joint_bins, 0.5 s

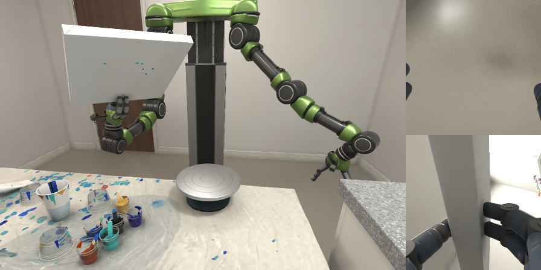R joints 9 14 70 -7 99 -124, 594 -201 1067, 41 57 71, 54 48 -69, 19, tips 0 -20 145, 12 16 145, -12 16 145. L joints 49 44 27 0 -111 -1, 422 615 665, -1 -2 -100, -66 -75 2, 126, tips 0 75 145, 12 -74 147, -12 -74 147. Torso joints 544. Camera 1278 190 1182, -93 -14 -34, -15 99 -1

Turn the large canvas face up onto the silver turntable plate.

103 139 117 169 149 167 7 128 128 128 128 128 128 128 128 128 128 128 128 128 128 128 255 128 128 128 128 128 128 128 128 128 128
